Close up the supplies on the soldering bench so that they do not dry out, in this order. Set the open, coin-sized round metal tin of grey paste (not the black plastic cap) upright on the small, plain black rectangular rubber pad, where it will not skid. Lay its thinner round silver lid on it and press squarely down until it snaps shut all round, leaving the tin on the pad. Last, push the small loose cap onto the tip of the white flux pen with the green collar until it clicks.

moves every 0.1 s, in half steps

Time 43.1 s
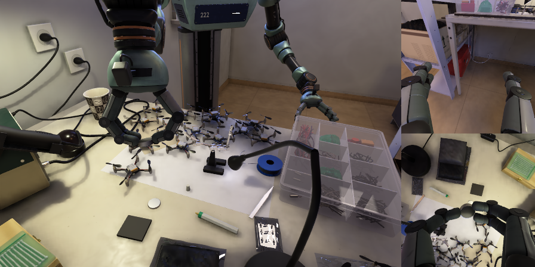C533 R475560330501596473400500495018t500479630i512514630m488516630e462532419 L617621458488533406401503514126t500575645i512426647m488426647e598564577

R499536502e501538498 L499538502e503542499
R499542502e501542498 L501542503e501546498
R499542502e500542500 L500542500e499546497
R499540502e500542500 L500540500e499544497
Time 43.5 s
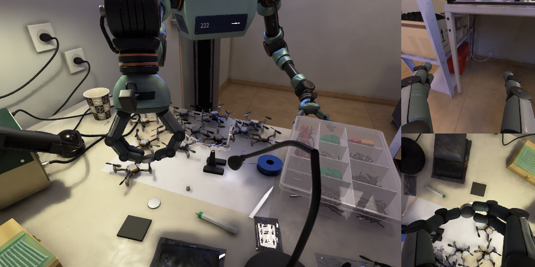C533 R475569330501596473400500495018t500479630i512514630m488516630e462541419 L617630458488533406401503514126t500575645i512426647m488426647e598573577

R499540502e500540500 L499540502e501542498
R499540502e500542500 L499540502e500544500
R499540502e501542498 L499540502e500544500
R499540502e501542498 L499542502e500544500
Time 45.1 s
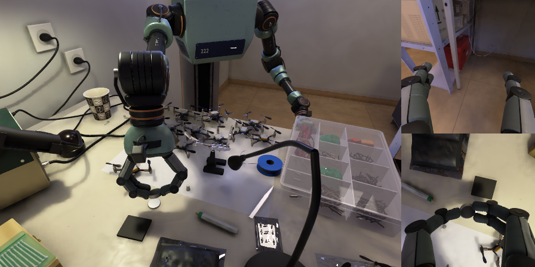C533 R475590329501596473400500495018t500479630i512514630m488516630e462563419 L617652458488533406401503514126t500575645i512426647m488426647e599595578

R471514473
R462518464
R463520464
R471518473
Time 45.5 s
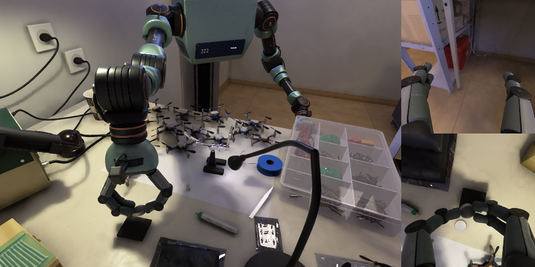C533 R468595322501596473400500495018t500479630i512514630m488516630e460555416 L617652458488533406401503514126t500575645i512426647m488426647e599595578

R482516485498498499500t500504499i500497499m500495498
R490514492m500495497
R494514498t500505498i500496498m500494497
R496512499
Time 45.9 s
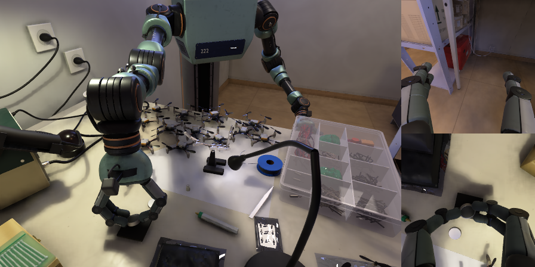C533 R466598320502596472400500494018t500479630i512514630m488516630e460552415 L617652458488533406401503514126t500575645i512426647m488426647e599595578

R497512501i500496498
R499506502
hold
hold
hold
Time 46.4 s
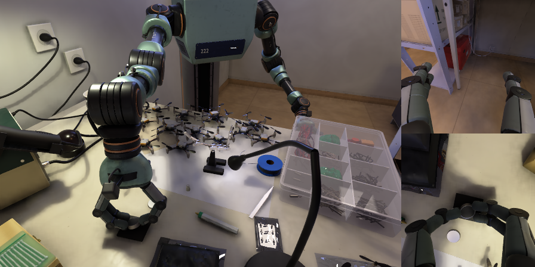C533 R466600320502596472400500494018t500480630i512514630m488516630e460552415 L617652458488533406401503514126t500575645i512426647m488426647e599595578

Rt500503499i500498499m500497498
Rt500501500i500499500m500499500
Rt500498500i500502500m500502500
Rt500497500i500503500m500503500
Rt500495500i500505500m500504500
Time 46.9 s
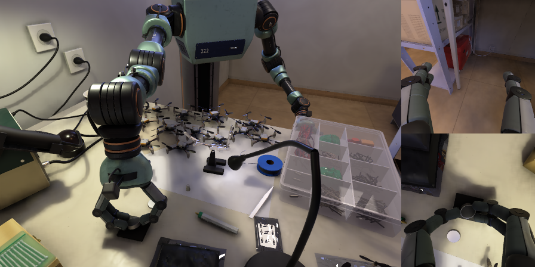C533 R466600320502596472400500494021t500478630i512515630m488517631e460552415 L617652458488533406401503514126t500575645i512426647m488426647e599595578

Rt500497500i500507500m500505500
Rt500499500m500504500
hold
hold
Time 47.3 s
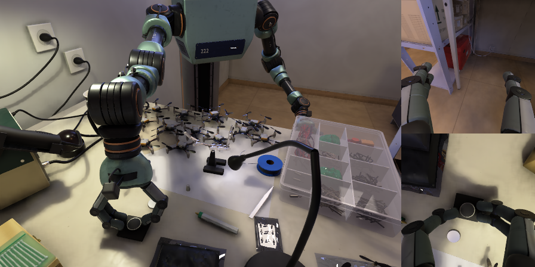C533 R466600320502596472400500494029t500476630i512522630m488522631e460552415 L617652458488533406401503514126t500575645i512426647m488426647e599595578

hold
Rt500501500
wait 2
R501478504502500501500t500497500i500504500m500504500
R504462512504500501500
R514470526512498502500i500503500
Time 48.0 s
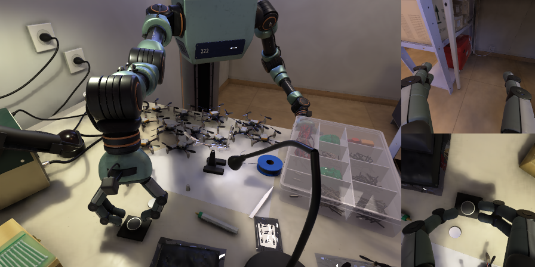C533 R466596321501596474400500494033t500475630i512525631m488525631e460551415 L617652458488533406401503514126t500575645i512426647m488426647e599595578

R520494541521498501500
R524504548525498500500
R524508548525498502500
R520506541520498503500
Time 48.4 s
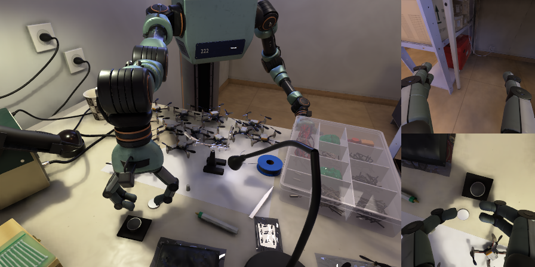C533 R471596330501599490400500493035t500473630i512526631m488526631e463549414 L617652458488533406401503514126t500575645i512426647m488426647e599595578

R513502530515498501500
R505500516
R502498507
hold
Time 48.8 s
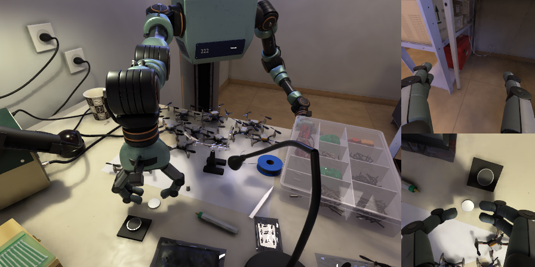C533 R473597334500600496400500492035t500473630i512526631m488526631e464549414 L617652458488533406401503514126t500575645i512426647m488426647e599595578

hold
R499512502
R499524504500498500500
R499528504
R499520502
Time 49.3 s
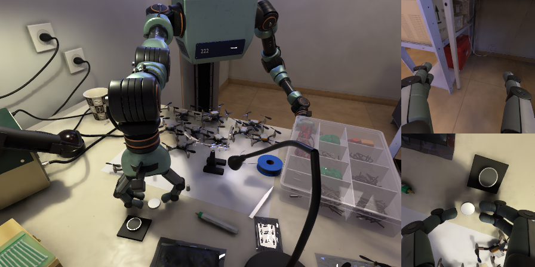C533 R473601334500600496400500491035t500473630i512526631m488526631e464550415 L617652458488533406401503514126t500575645i512426647m488426647e599595578

R499512502
hold
hold
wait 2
Rt500507500i500495500m500495500
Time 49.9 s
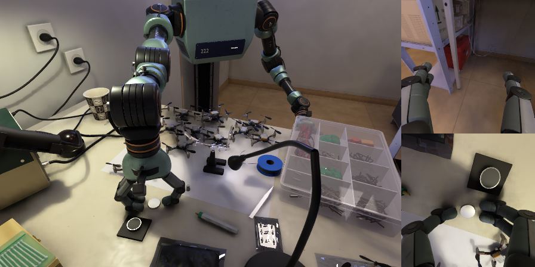C533 R473603334500600496400500491035t500473630i512526631m488526630e464550415 L617652458488533406401503514126t500575645i512426647m488426647e599595578

hold
Ri500495500
Ri500495500m500495500
Ri500495500m500495500
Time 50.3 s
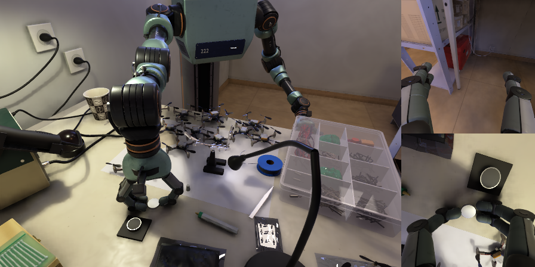C533 R473603334500600496400500491022t500480630i512520631m488520630e464550415 L617652458488533406401503514126t500575645i512426647m488426647e599595578

Rt500501500i500495500
Rt500502500i500495500m500495500
Rt500498500i500495500m500501500
Ri500495500
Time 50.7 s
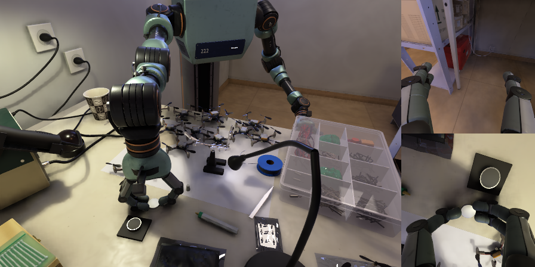C533 R473603334500600496400500491019t500480630i512514631m488518631e464550415 L617652458488533406401503514126t500575645i512426647m488426647e599595578

Rt500500499i500499500m500499500
Rt500503499i500499499m500498500
Rm500497500
Rt500503499
Rt500504499m500497499
Rt500504498i500499499m500496498
hold
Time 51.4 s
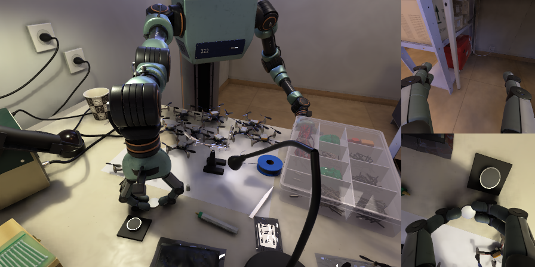C533 R473603334500600496400500491018t500480630i512513630m488518631e464550415 L617652458488533406401503514126t500575645i512426647m488426647e599595578

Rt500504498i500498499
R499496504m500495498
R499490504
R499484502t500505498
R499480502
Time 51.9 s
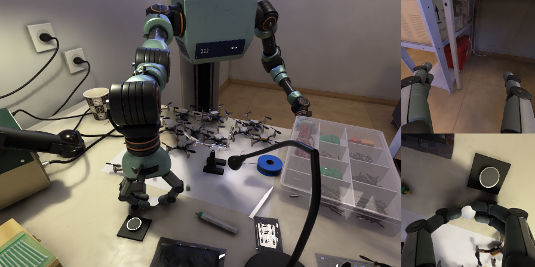C533 R473601334500600496400500491018t500480630i512513630m488518631e464550415 L617652458488533406401503514126t500575645i512426647m488426647e599595578

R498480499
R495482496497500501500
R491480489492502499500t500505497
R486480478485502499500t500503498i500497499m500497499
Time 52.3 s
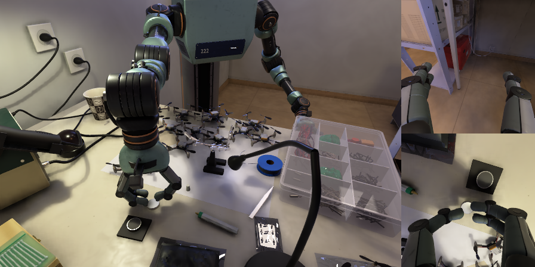C533 R472597332500600494400499491011t500485628i512512629m488514629e464549414 L617652458488533406401503514126t500575645i512426647m488426647e599595578

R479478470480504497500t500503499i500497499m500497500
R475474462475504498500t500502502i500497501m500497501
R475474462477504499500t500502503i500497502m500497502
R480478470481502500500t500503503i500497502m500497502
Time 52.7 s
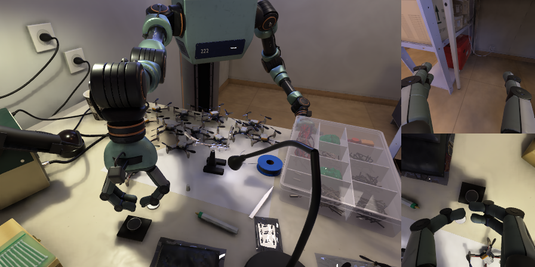C533 R467593324501598479400500494005t500487629i512509630m488511630e461551415 L617652458488533406401503514126t500575645i512426647m488426647e599595578

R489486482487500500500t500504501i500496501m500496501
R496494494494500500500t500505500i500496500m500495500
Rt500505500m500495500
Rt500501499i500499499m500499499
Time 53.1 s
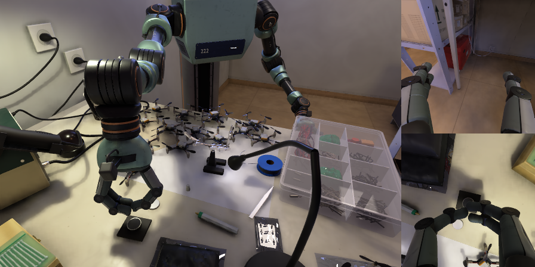C533 R466591321501596473400499494000t500492630i512505631m488506631e460552415 L617652458488533406401503514126t500575645i512426647m488426647e599595578

R501500504t500500499i500499499m500500499
R507506517t500494500i500505500m500506500
R515512530t500486501i500515501m500514501
R518516535t500482501i500516500m500517500
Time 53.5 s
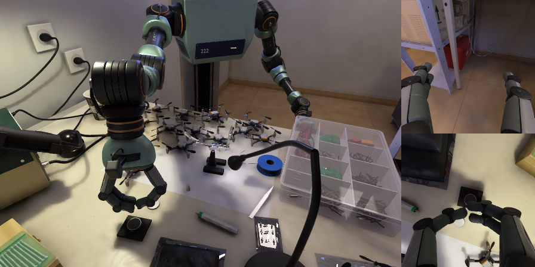C533 R468593324501596473400499494005t500488630i512508630m488510631e459558417 L617652458488533406401503514126t500575645i512426647m488426647e599595578

R518514535504500499500t500485501i500517500m500516500
R516514533512498502500i500511500m500510500
R513512525518498502500i500507500
R511510518525498502500
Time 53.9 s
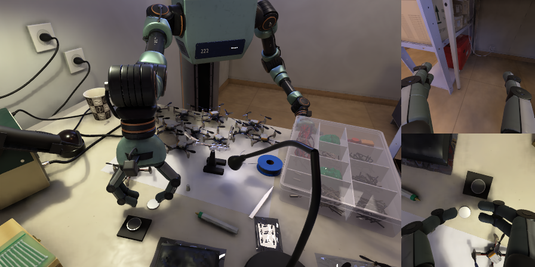C533 R471596331500598480400499494035t500473631i512525631m488525631e460562418 L617652458488533406401503514126t500575645i512426647m488426647e599595578

R508508513527498503500t500500499
R504504508522498503500
R502502507514498503500
R502498507508498501500
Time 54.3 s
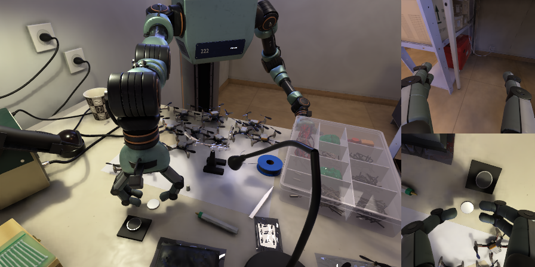C533 R472598333498600496400498492036t500473630i512526631m488526631e465547414 L617652458488533406401503514126t500575645i512426647m488426647e599595578

hold
hold
hold
R499500504
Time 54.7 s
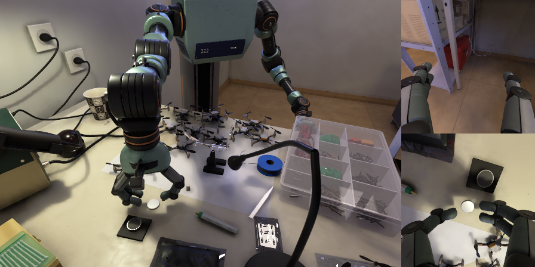C533 R472598333498600498400498491036t500473629i512526631m488526631e465545414 L617652458488533406401503514126t500575645i512426647m488426647e599595578

R499510504
R497520503498500499500
R497524503
R497520503
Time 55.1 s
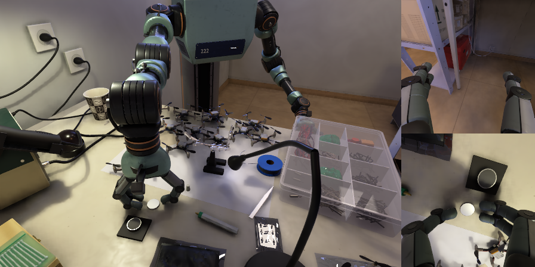C533 R472602333499600497400498491036t500473629i512526630m488526631e465548414 L617652458488533406401503514126t500575645i512426647m488426647e599595578

R499510502
hold
hold
hold
Rt500505500i500495500m500495500
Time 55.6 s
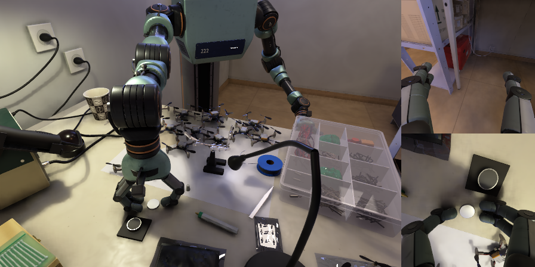C533 R472603333499600497400498491036t500473629i512526631m488526630e465548414 L617652458488533406401503514126t500575645i512426647m488426647e599595578

hold
Ri500495500
Ri500495500m500496500
Rt500502501i500495500m500496501
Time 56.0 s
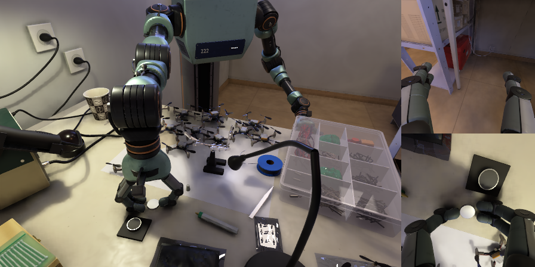C533 R472603333499600497400498491026t500478629i512521630m488521630e465548414 L617652458488533406401503514126t500575645i512426647m488426647e599595578

Ri500495500m500496501
Rt500503500i500495500m500496500
Rt500503500i500495500m500495500
Rt500504500i500495500m500495500
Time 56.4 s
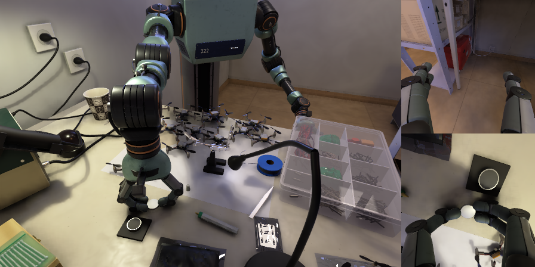C533 R472603333499600497400498491019t500480629i512515631m488518630e465548414 L617652458488533406401503514126t500575645i512426647m488426647e599595578

Rt500499500i500498500m500500501
Rt500501499i500499499m500499499
Rt500504498i500498498m500497498
Rt500506498i500497498
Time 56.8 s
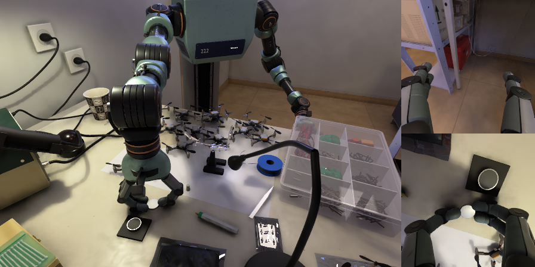C533 R472603333499600497400498491019t500479629i512514631m488517630e465548414 L617652458488533406401503514126t500575645i512426647m488426647e599595578

R499502504t500505498m500496498
Rt500506498i500495498m500495498
hold
hold
R499498504
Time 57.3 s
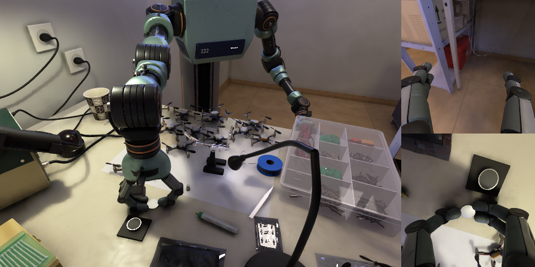C533 R472603333499600497400498491019t500480629i512514631m488517630e465548414 L617652458488533406401503514126t500575645i512426647m488426647e599595578

R499492504
R499486504t500505498i500496498
R499482502t500504498i500498499m500496499
R499480502t500503499i500498500m500497500
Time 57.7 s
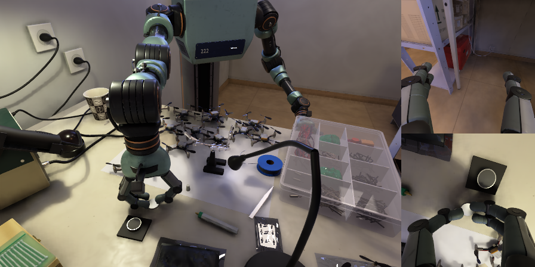C533 R472600333499600497400498491011t500484628i512511629m488513629e465548414 L617652458488533406401503514126t500575645i512426647m488426647e599595578

R499480504i500498500m500498500
R499486504t500503502i500497502m500497502
Rt500503502i500497501m500496501
Rt500504501i500496501m500496501
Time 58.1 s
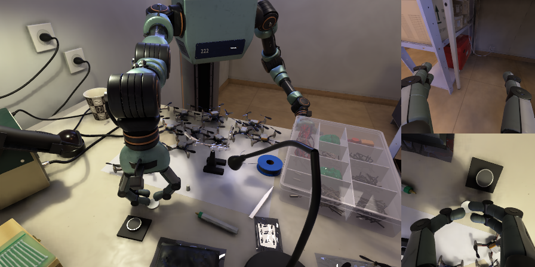C533 R472598333499600497400498491005t500487629i512508630m488510631e465548414 L617652458488533406401503514126t500575645i512426647m488426647e599595578

Rt500505500i500496500m500495500
Rt500505500m500495500
Rt500504500m500496500
Rt500492500i500511500m500509500
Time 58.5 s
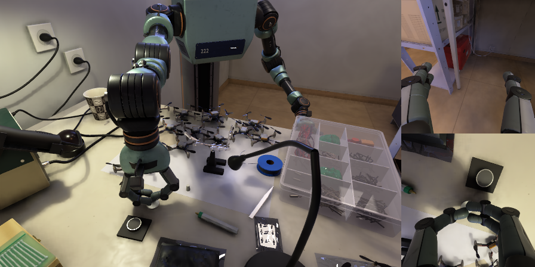C533 R472598333499600497400498491000t500492629i512505630m488505631e465548414 L617652458488533406401503514126t500575645i512426647m488426647e599595578

R499498504502500501500t500483501i500516500m500519500
R501498504501500503500t500482501i500516500m500519500
Ri500514500
hold
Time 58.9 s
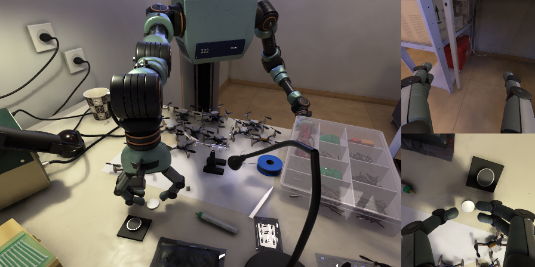C533 R472598334497600497400497491031t500474630i512522630m488524631e465547414 L617652458488533406401503514126t500575645i512426647m488426647e599595578

R499498504i500505500
R498500506
R498502506t500500499
R499504504
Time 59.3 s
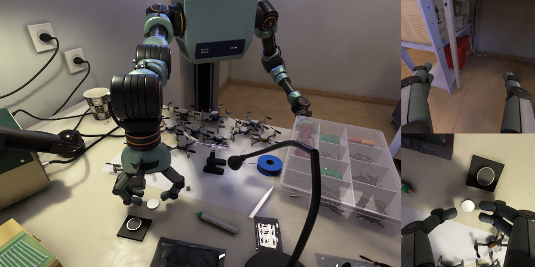C533 R472599334497600497400497491035t500473630i512525631m488525631e465548414 L617652458488533406401503514126t500575645i512426647m488426647e599595578

R499504502
R499506502
R501508504
R501510504
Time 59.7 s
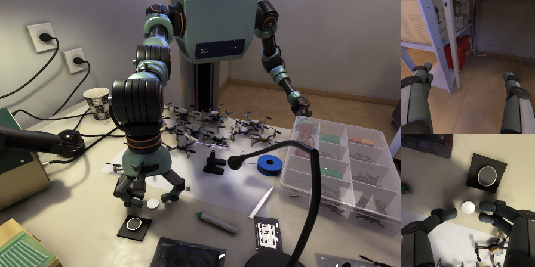C533 R472601334497600498400497491035t500473629i512525631m488525631e465549414 L617652458488533406401503514126t500575645i512426647m488426647e599595578

R499510502
R499508502
R499504502
R499502502
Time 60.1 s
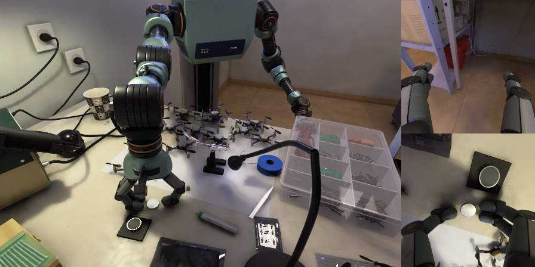C533 R472603334497600497400497491035t500473629i512525631m488525631e465549414 L617652458488533406401503514126t500575645i512426647m488426647e599595578

hold
hold
Rt500505500i500495500m500495500
hold
Ri500495500m500495500
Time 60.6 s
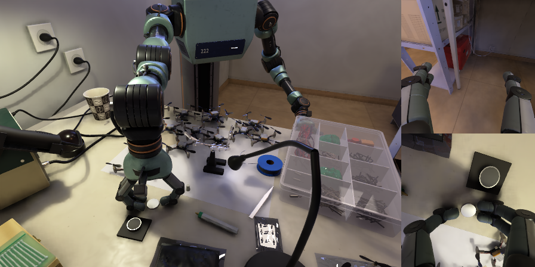C533 R472603334497600497400497491027t500477629i512522631m488521631e465549414 L617652458488533406401503514126t500575645i512426647m488426647e599595578

Rt500503501i500495500m500495500
Ri500495500m500495500
Rt500502500i500495500m500495500
Rt500503500i500495500m500495500
